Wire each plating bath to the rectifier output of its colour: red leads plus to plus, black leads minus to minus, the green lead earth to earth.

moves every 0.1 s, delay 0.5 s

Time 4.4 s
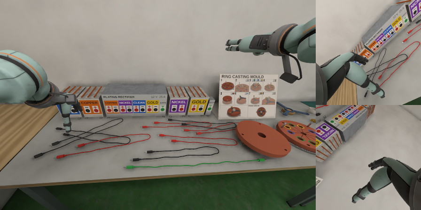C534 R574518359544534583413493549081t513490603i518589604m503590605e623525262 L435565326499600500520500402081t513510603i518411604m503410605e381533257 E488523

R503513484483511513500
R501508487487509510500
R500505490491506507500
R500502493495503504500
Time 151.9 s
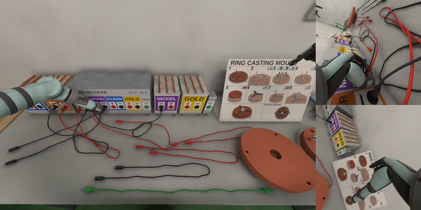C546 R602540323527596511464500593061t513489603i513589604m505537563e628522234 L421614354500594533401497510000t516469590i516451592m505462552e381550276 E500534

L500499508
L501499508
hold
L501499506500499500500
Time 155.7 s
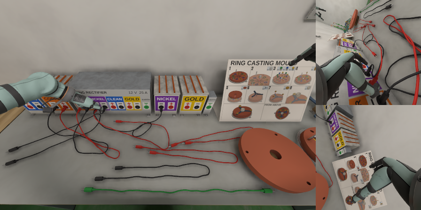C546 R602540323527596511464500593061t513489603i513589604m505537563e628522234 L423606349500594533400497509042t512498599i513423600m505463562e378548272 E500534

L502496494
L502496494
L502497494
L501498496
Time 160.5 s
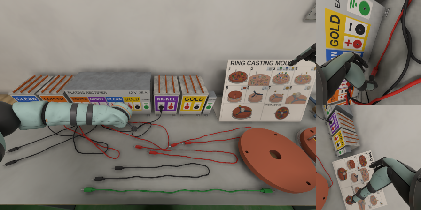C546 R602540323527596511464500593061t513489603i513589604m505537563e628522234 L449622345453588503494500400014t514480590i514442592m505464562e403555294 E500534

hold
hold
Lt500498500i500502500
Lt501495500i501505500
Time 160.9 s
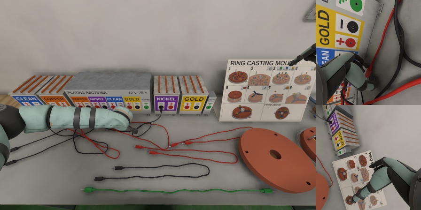C546 R602540323527596511464500593061t513489603i513589604m505537563e628522234 L449626345453588503494501400014t514480590i514442591m505464562e403558295 E500534

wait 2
Li500504501
Li500504501
Lt500498501i500504501
Lt500497500i501505500
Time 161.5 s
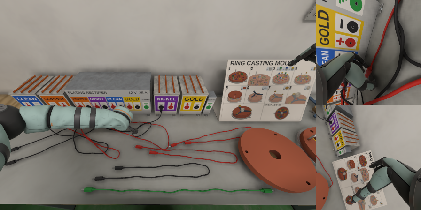C546 R602540323527596511464500593061t513489603i513589604m505537563e628522234 L449626346453588503494501400011t514477590i514444591m505464562e403558295 E500534

hold
L499501498t500501500i500501500
Lt501496498i501505498m500500499
Lt502491495i502510495m500500497
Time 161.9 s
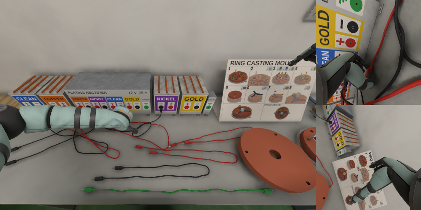C546 R602540323527596511464500593061t513489603i513589604m505537563e628522234 L449626346453588503494501400006t515475590i515448591m505464562e403558295 E500534

Lt502486493i503513493
Lm500500497
Lt502486493i503513493m500500497
hold
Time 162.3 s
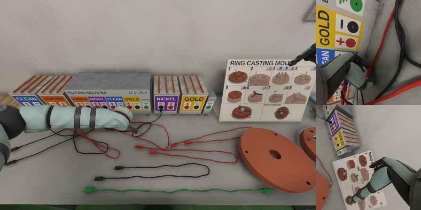C546 R602540323527596511464500593061t513489603i513589604m505537563e628522234 L449626346453588503494501400004t514474590i515450591m505464562e403558295 E500534

Lm500500497
Lt501487494
hold
Lm500500498
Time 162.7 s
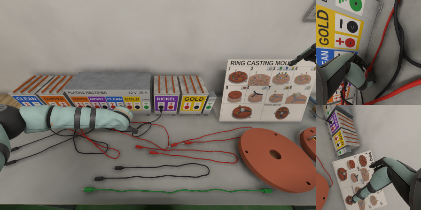C546 R602540323527596511464500593061t513489603i513589604m505537563e628522234 L449626345453588503494500400001t515471589i515452590m505464558e403558295 E500534

hold
hold
L500488498t502480488i504518487m500499499
L501476498499501500500t503476484i505522483
L509471497499507500500t503479487i505520486m500499499
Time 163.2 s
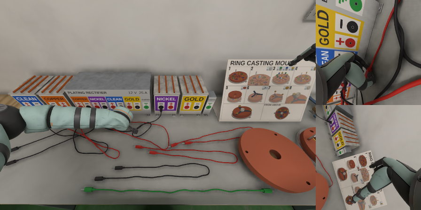C546 R602540323527596511464500593061t513489603i513589604m505537563e628522234 L449626345453588503494500400001t515471589i515452591m505463554e403558295 E500534

L520472495498513500500t502483490i504517489m500499498
L530478494497520500500t502487494i503514492e506487504
L538486492497525500500t501489495i503512493e509492506
L541490492496527501500t501488494i503514492
L542492492496529501500t502485491i504516490m500500501
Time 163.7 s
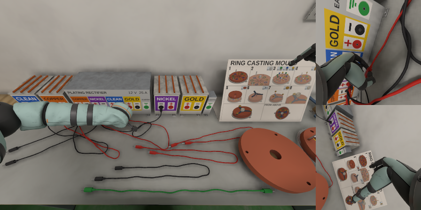C546 R602540323527596510464500593061t513489603i513589604m505537563e628522234 L450620345453588504492500400001t515470589i516451591m505463553e403555294 E500534

L542493491496529501500t502482488i504518487
L542495491497528501500t503479487i505520485
L542497491497528501500t503477484i505522482
L542499491497528502500t503475482i506523480
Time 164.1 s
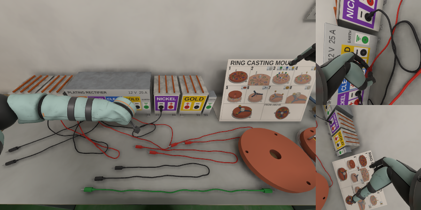C546 R602540323527596510464500593061t513489603i513589604m505537563e628522234 L465612342455588515460495408002t515471590i515452591m505462551e404549296 E500534

L541500492497528503500
L541501492497528503500
L540502492498528502500e526501506
L537503492499526502500
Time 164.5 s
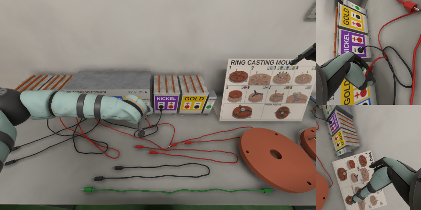C546 R602540323527596511464500593061t513489603i513589604m505537563e628522234 L484609339462588528425489435001t515471590i515452591m505462552e411549299 E500534

L529503493499520502500
L520502495499514501500
L509500498500508500500
hold
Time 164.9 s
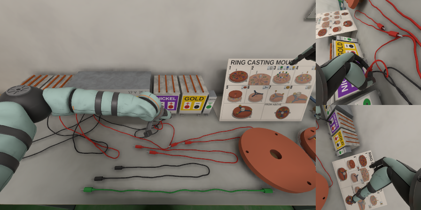C546 R602540323527596511464500593061t513489603i513589604m505537563e628522234 L506611336474588539404482478001t515470590i515452591m505462552e424550303 E500534

L499499499t502479485i505521483
Lt502483489i504518487m500500499
Lt501487492i503515490m500500498
Lt501489494i503513492m500500499
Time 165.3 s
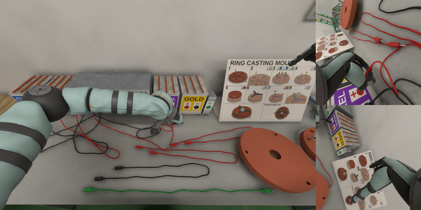C546 R601540323527596511464500593061t513489603i513589604m505537563e628522234 L516612334481588543402479500001t515470590i515452592m505462552e430551304 E500534

L499498500
L499499509498501500500
L499501518496502500500
L499502523496502500500t501487493i503513491m500500501
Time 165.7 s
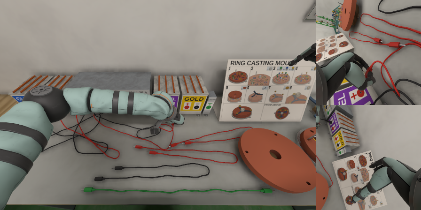C546 R601540323527596511464500593061t513489603i513589604m505537563e628522234 L516613334482588543402480501001t515470590i516452592m505462552e431552304 E500534

L499501524496502500500t502484491i504516489
L499500519497501500500t502481489i504518487
L499500513498501500500t503479487i505520485
L498499510t503477485i505521483
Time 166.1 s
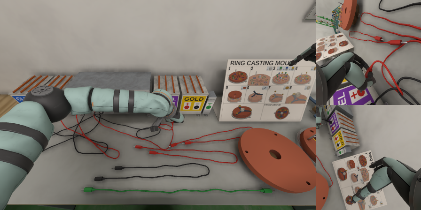C546 R602540323527596511464500593061t513489603i513589604m505537563e628522234 L516613337482589542402479502002t515471590i515452592m505462551e431552304 E500534

L499499507t503475483i506523480
L500499506t503477484i506522481
L499498507t502480488i504519485
L499498507t501484491i503516489m500500499
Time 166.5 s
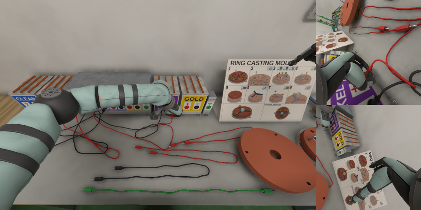C546 R601540323527596511464500593061t513489603i513589604m505537563e628522234 L516614347483591537402479506002t515471590i515452591m505462552e435554304 E500534

L499498507t501488494i503513492
Lt500489494i502512492
Lt501487493i503514491m500500501
Lt501484491i503516489
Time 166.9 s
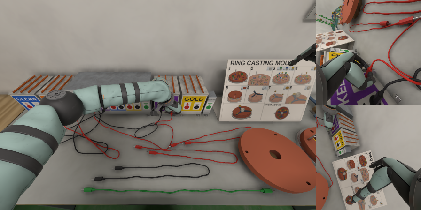C546 R601540323527596511464500593061t513489603i513589604m505537563e628522234 L516614351483592536402479507001t515471590i515452591m505462552e438555304 E500534

Lt501487493i503513491
Lt502482490i504517487
L498498502t501484491i503516488
L498498505t502481489i505519486
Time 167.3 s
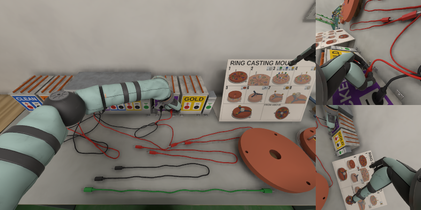C546 R601540323527596511464500593061t513489603i513589604m505537563e628522234 L516614353483592536402479507002t515471590i516452591m505462551e439556304 E500534

L498499505t503478486i505521483
L498499506t503476483i505523480
L498499507t503474480i506524477
L498499507t503473480i507525476
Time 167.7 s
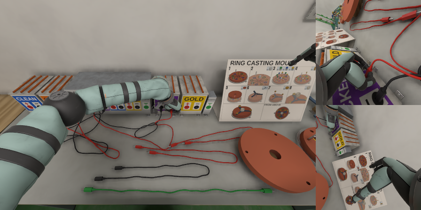C546 R601540323527596511464500593061t513489603i513589604m505537563e628522234 L516614353483592536402479507002t515471590i515452591m505462552e439556304 E500534

L498499507
L498499508
L498500508t503474479
hold
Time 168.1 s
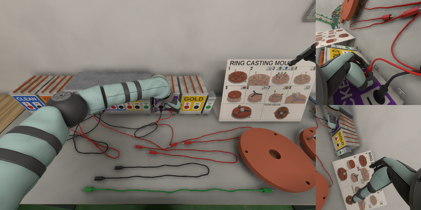C546 R601540323527596511464500593061t513489603i513589604m505537563e628522235 L516614356483592536402479507001t516470589i516452591m505462552e440557305 E500534

hold
hold
L498499502t500479487i505521484
L498499499t499493497i501509496
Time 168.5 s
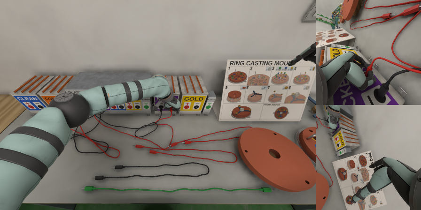C545 R602540324527596511464500593061t513489603i513589604m505537563e628522236 L516615357483592537402479507000t518470589i516452591m505462552e442558305 E500534

L498500498499499500500t500501500i500501500
Lt500502500i500499500
Lt500502500i500498500
Lt500502500i500498499
